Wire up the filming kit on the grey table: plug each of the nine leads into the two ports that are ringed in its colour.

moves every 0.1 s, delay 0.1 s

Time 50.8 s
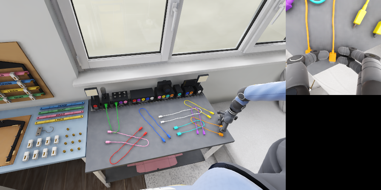C548 R656739385497600494542507590024t500476659i515522660m485523660e684573327 E484549

hold
hold
R500501500
R499498500
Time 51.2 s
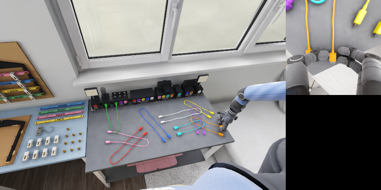C548 R656739384497600493542507590024t500476659i515523660m485523660e684573327 E484549

hold
R500503500
R500506500
R500507501
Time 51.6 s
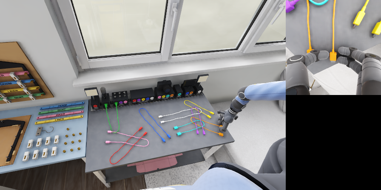C548 R656737385497600494542507590024t500476659i515523660m485523660e684573326 E484549

R500507501
R501507500
hold
R500505500
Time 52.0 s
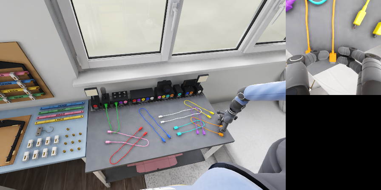C548 R656739385497600493542507590024t500476659i515523660m485523660e684573327 E484549

hold
Ri500500501
Rt500504500i500497501m500496501
Rt500505500i500496501
Ri500495500m500495500
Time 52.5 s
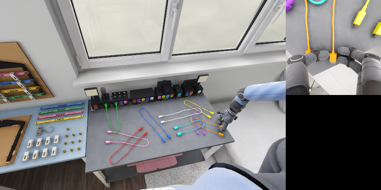C548 R656739385497600494542507590021t500478659i515521660m485521660e684574327 E484549

Rt500499500i500495500m500499500
Ri500495500
Ri500495500
Ri500495500
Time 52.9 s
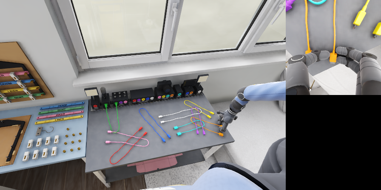C548 R656739385497600494542507590017t500478659i515515660m485520660e684574327 E484549

Ri500495500
Ri500495500
Ri500495500m500501500
Ri500495500
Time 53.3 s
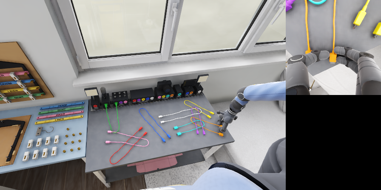C548 R656739385497600494542507590014t500478659i515510660m485519660e684574327 E484549

Rt500505498i500497498m500497499
Rt500514493i500492494m500491496
Rt500521488i500486490m500484492
Rt500521487i500484489m500483491
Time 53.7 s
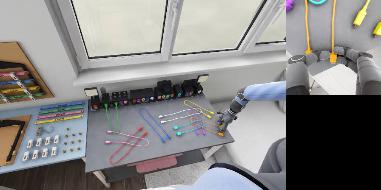C548 R656739385497600493542507590010t500481658i515508660m485519659e684574327 E484549

R501504500t500520488i500484490
Ri500483490m500483492
hold
Rt500520488
R500502500
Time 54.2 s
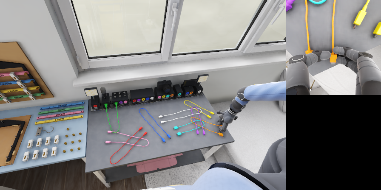C548 R656739385497600493542507590009t500482658i515508659m485518659e684574327 E484549

R500492500
R500480500500499501500
R500472500500495501500
R499468500500490501500
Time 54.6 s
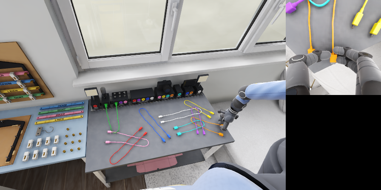C548 R656736385497600494542507590009t500482658i515508660m485518660e686571324 E484549

R496463502500482501500
R491459505501475501500
R477462512501471501500
R464470517501469501500
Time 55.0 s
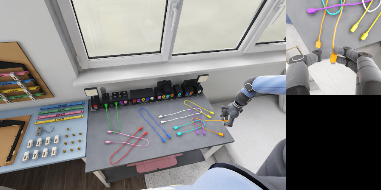C548 R654717386498600495518505598009t500482658i515508660m485518660e691565316 E484549

R453482524501468502500e491491519
R449492526500468502500t500521487i500483490m500482491
R447498526500468502500
R447500525500468503500
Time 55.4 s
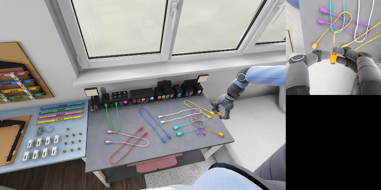C548 R637707394498600497473503596009t500482658i515508660m485518660e688563322 E484549

R448501525500468503500
R447504526500468503500e468497545
R447508526500468503500e462496550
R448510526500469503500
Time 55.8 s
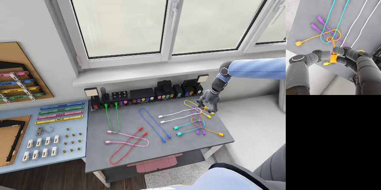C548 R615707405497600496432501574009t500482658i515508660m485518660e679565336 E484549

R448512525500469503500
R448513526500468503500
R449515526499468503500e446499550
R452516528499469503500e442499549
